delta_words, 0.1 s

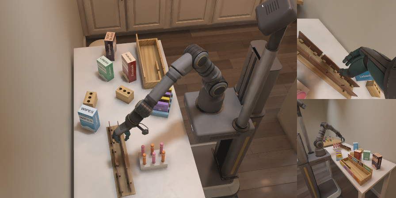R -115 1219 790, 0 100 0, -98 0 -22, 19, tips 13 23 105, 18 55 105, 3 55 105. Base. Camera 1373, 0 76 65, 100 -1 0

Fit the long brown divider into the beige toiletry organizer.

R right 1 down 34 near 2 tipaway 0 open 1t500500500i500500500m500500500 B500500500
